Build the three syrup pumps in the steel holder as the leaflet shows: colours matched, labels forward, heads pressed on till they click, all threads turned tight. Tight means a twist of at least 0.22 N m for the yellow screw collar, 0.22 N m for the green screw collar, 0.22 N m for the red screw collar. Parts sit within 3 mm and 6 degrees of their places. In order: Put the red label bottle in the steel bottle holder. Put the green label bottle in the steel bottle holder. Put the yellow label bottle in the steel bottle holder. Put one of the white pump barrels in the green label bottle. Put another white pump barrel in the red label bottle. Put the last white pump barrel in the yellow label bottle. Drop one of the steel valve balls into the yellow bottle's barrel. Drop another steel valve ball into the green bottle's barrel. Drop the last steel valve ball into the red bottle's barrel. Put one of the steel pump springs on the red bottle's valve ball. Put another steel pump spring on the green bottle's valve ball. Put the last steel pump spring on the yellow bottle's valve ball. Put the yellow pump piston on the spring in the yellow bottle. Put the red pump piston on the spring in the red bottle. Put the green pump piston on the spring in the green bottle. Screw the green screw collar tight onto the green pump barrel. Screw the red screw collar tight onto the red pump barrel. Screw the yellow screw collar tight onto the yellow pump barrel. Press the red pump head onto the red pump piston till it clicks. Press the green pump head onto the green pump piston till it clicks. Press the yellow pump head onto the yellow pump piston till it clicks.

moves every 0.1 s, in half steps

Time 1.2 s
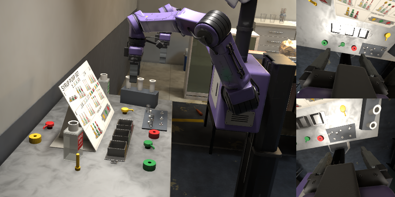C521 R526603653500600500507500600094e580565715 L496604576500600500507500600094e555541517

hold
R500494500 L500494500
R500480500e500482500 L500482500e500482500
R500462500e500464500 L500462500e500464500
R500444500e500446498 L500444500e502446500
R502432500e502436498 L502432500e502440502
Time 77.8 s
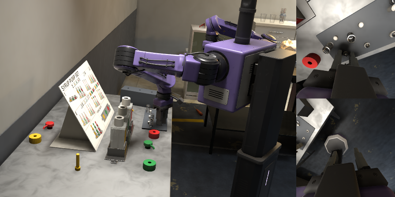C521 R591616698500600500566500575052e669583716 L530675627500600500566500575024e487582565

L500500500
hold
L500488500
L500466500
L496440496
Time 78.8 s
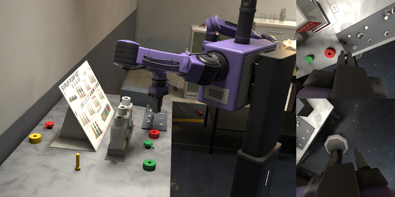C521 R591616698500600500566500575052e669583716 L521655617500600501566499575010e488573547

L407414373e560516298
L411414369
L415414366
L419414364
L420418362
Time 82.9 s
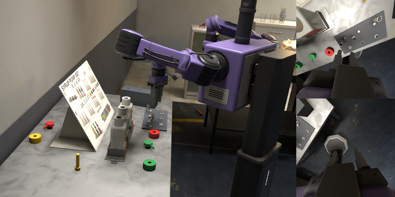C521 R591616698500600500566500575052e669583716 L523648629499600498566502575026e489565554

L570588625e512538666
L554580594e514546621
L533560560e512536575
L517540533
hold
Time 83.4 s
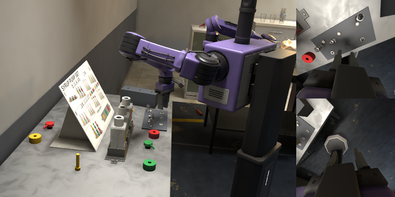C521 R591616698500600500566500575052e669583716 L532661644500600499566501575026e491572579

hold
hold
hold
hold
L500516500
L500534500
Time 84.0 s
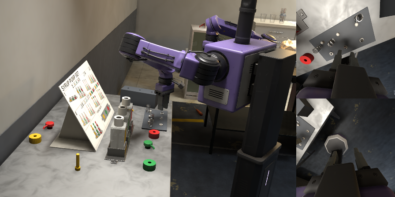C521 R591616698500600500566500575052e669583716 L532663644500600500566500575026e492572579

L500554500
L498562502e499540512
L498560500
L498550500
L500532498
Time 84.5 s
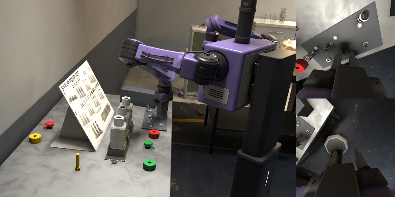C521 R591616698500600500566500575052e669583716 L531673645500600500566500575026e492579582

hold
hold
hold
hold
L500500500500500500474
hold
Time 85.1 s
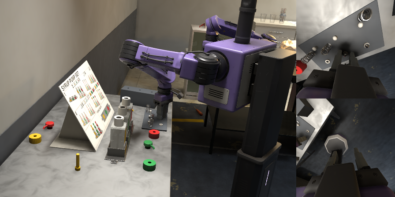C521 R591616698500600500566500575052e669583716 L532675645500600500566500575012e492580582

hold
hold
L500488500
L500464498
L491430487e493458468
L475392470e487438435
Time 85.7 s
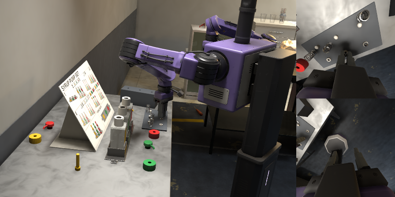C521 R591616698500600500566500575052e669583716 L531671644500600500566500575010e492577581

L457368445e484430399
L439360423e485428367
L428364404e493440344
L421372392e504456329
L414382385e516478322
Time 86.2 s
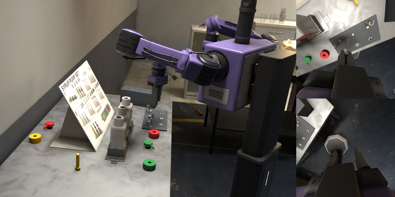C521 R591616698500600500566500575052e669583716 L520645630500600501566499575010e489565556

L410390377
L405402371
L401414366
L398436360
L394464356
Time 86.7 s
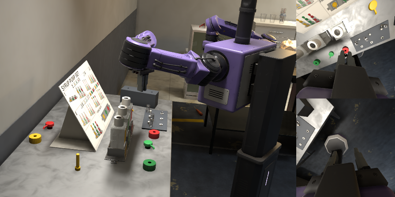C521 R591616698500600500566500575052e669583716 L502626606500600501566499575010e497568522

L399500364
L410538379
L430560407
L457564441
L479554470
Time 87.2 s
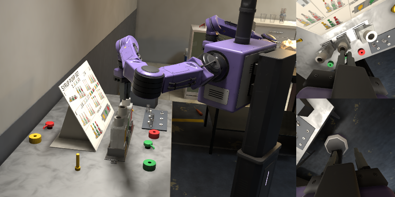C521 R591615698500600500566500575052e669583716 L486631584500600501566499575010e508585504

L493544489
L498534496
L500522498
L500512500
hold
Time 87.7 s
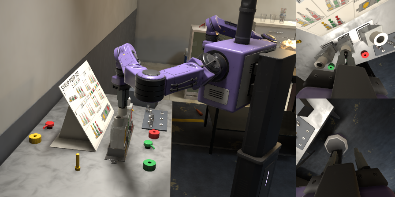C521 R591616698500600500566500575052e669583716 L485638583500600500566500575010e510587503

L500502500
hold
hold
L500500500500500500516
hold
hold
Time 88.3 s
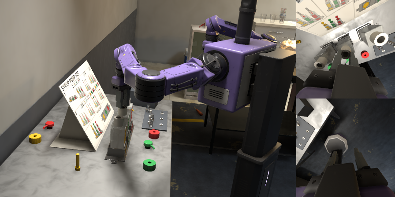C521 R591616698500600500566500575052e669583716 L485638583500600500566500575026e510587503

hold
L500496500
L504482506
L509466517
L530460552500504500500
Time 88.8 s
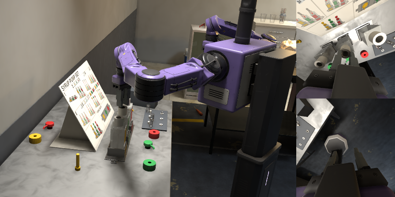C521 R591616698500600500566500575052e669583716 L485636584500600500566500575026e509586503

L553462588500506500500
L574478620500508500500e430414598
L586494639500508500500
L592512649502508498500
L595524651502510498500
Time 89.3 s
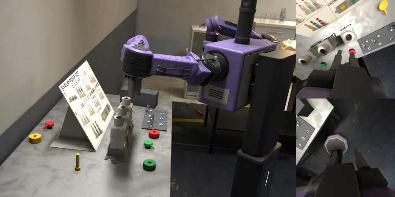C521 R591616698500600500566500575052e669583716 L498632605499600499569501572026e497570522

L594534649502510498500e454440676
L594542649e469458685
L592552647504508500500e481484682
L590560645504508500500e495502681
L590570641504510498500e509518678
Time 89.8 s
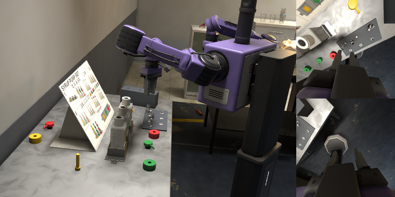C521 R591616698500600500566500575052e669583716 L515640633499600499573501568026e490561557

L587576637504510498500e522532673
L583584632504510498500e531546660
L576590622504508500500e540558647
L560584593504506500500e535554610
L541570565504506500500e528548576
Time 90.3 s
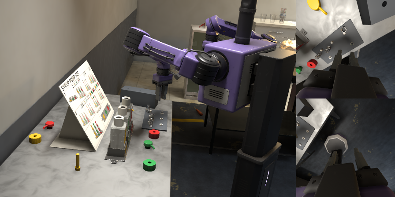C521 R591616698500600500566500575052e669583716 L530656658500600499577501564026e496569588

L523548534e515532539
L509528517e508522519
hold
hold
hold
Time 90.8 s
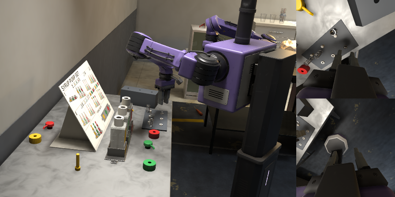C521 R591616698500600500566500575052e669584716 L533662662500600500578500563026e498574593

hold
hold
L500516498
L498534498
L498554498498500500500
L498564500e503536512
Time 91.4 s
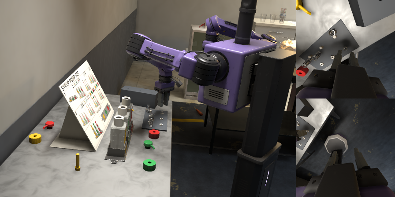C521 R591616698500600500566500575052e669584716 L533666662500600500578500563026e498575594

L500560500e503540512
L500550500
L500530500
L500516500
hold
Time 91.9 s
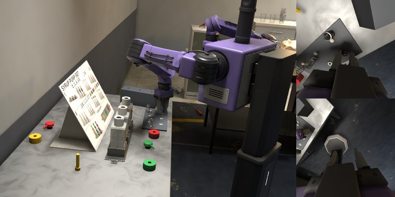C521 R591616698500600500566500575052e669583716 L533675662500600499578500563026e499581596

hold
hold
L500500500500500500474
hold
hold
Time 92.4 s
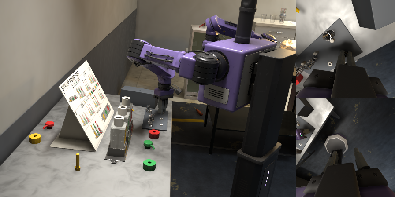C521 R591616698500600500566500575052e669583716 L533675662500600500578500563010e499581596

hold
L500496498
L498480496
L493458491
L476426474e478452456
L458402451e468436426
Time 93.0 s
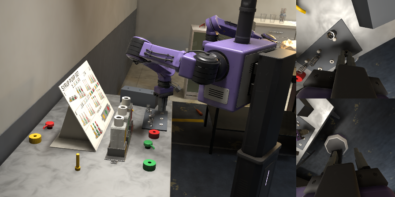C521 R591616698500600500566500575052e669583716 L532670661500600500578500563010e498578594

L438386431500500500500e462430399
L427380416e462430377
L420380408e469436368
L418380404e479444361
L416384401e488454358
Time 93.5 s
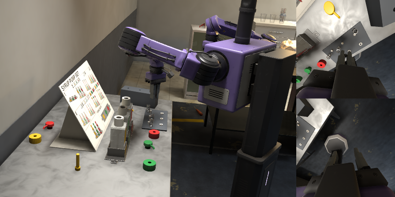C521 R591616698500600500566500575052e669583716 L518647646500600501578499563010e491565571

L413390399e496466356
L409400393e504480355
L405414387498500500500e512496357
L398438382e516516358
L398466380e521534368
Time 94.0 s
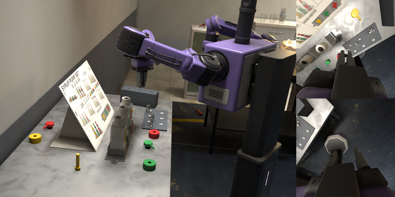C521 R591616698500600500566500575052e669583716 L501629626500600501578499563010e491562543

L411504395
L429536416
L455550445
L476550472
L491542489
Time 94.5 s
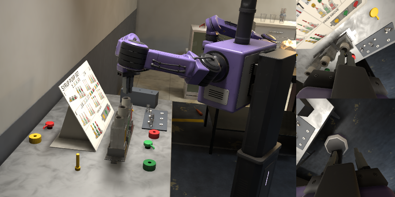C521 R591616698500600500566500575052e669584716 L488633611500600500578499563010e494569527

L498534496
L500524500
L500514500
L500506500
hold
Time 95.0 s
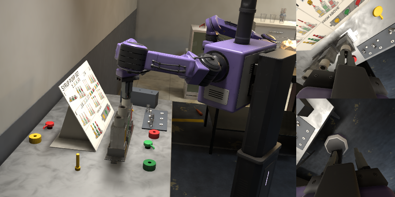C521 R591616698500600500566500575052e669584716 L487638610500600500578500563010e494570527

hold
L500500500
hold
hold
L500500500500500500524
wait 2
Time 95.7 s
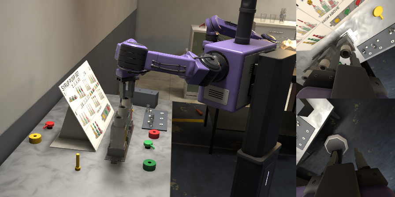C521 R591616698500600500566500575052e669584716 L487638610500600500578500563034e494570527

hold
L500490502
L503472508
L515458531
L534454567e485464565
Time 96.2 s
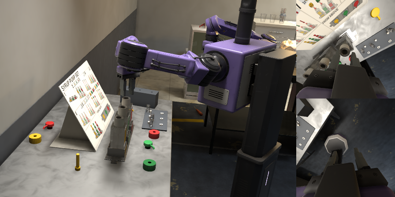C521 R591616698500600500566500575052e669584716 L488634612500600500578500563034e494569528

L553466604e479456606
L565488633e477460638
L572512647e485468656
L575534650e493484665
L574554646e503500664
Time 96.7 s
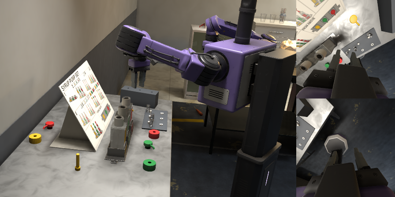C521 R591616698500600500566500575052e669584716 L500633638500600499578501563034e490562553

L574572642e511520662
L569586635e518538651
L562600625e526552640
L552598602e528556616
L536586571e523550582
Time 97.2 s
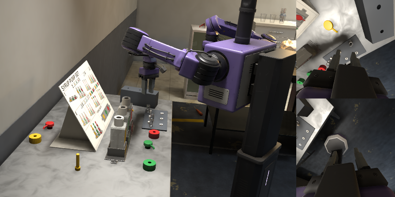C521 R591616698500600500566500575052e669583716 L512650662500600499578501563034e494568583

L521564540e514540549
L510540519
L503522508
hold
hold
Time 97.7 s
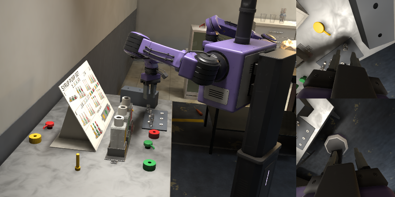C521 R591616698500600500566500575052e669583716 L514657666500600500578500563034e496573589

L500502500
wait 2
L500516498
L500532500
L500552500
L498560500
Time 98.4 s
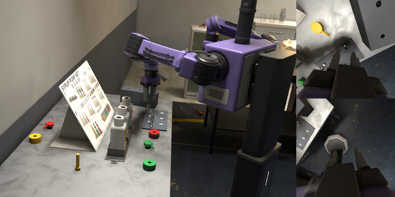C521 R591616698500600500566500575052e669583716 L514661666500600500578500563034e496575590

L498558498e501532508
L500548498e500528506
L500530498e500522506
hold
hold
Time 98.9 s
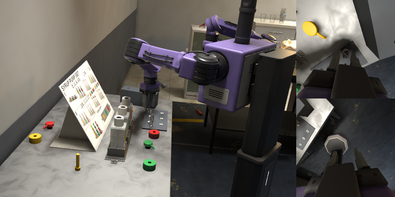C521 R591616698500600500566500575052e669583716 L514669665500600500578500563034e496580591

hold
L500500500
hold
hold
L500500500500500500479
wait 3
L500488500
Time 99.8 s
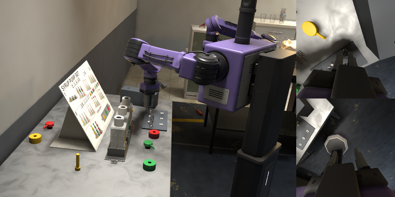C521 R591616698500600500566500575052e669583716 L514670666500600500578500563018e496580591

L500468500
L493436487
L483404463e482444449
L471382438e473434416
L459370417e473428394
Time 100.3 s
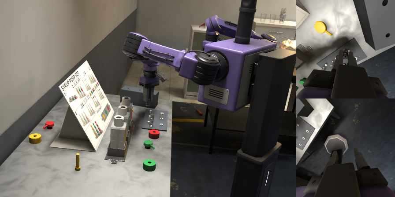C521 R591616698500600500566500575052e669583716 L512657662500600501578500563018e494572585

L454368403e478430381
L449368394e486436373
L449372390e493446366
L444376384e501458363
L442384378e509470361
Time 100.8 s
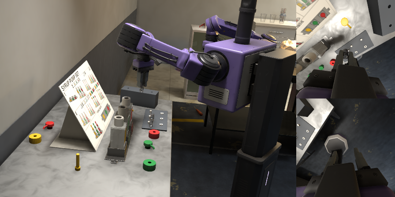C521 R591616698500600500566500575052e669583716 L503632642500600501578499563018e491560560

L437396371e514486356
L437424365e518506358
L435462363e521530364
L444500382e519542386
L459528413e514544421
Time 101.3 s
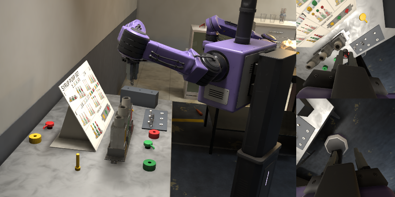C521 R591616698500600500566500575052e669583716 L491619617500600501578499563018e494562533

L476536448
L486532473
hold
hold
hold
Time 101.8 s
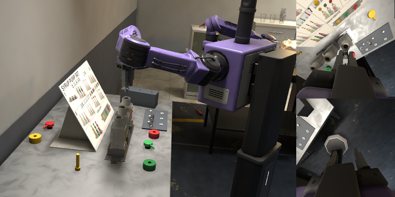C521 R591616698500600500566500575052e669583716 L487624611500600500578500563018e495566527

hold
hold
hold
L500516500
L500530500
L500544500
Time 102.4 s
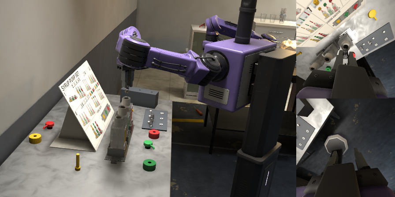C521 R591616698500600500566500575052e669583716 L487626610500600500578500563018e495567527

L500548500
L500546500
L500544500
L500542500
L500538500
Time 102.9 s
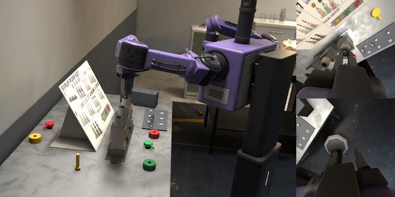C521 R591616698500600500566500575052e669583716 L487635610500600500578500563018e494569527

L500526500
hold
hold
hold
hold
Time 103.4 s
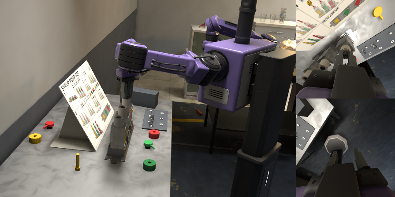C521 R591616698500600500566500575052e669583716 L487638611500600500578500563018e494570528

L500500500500500500515
hold
hold
hold
L502490502
L504472504
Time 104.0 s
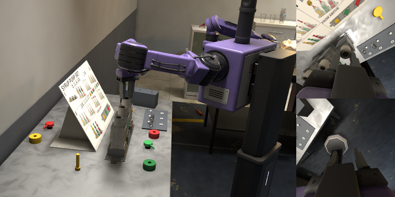C521 R591616698500600500566500575052e669583716 L487638611500600500578500563033e494570528

L519458516e499486512
L547454538e493476537
L577472562
L601502582
L612538591
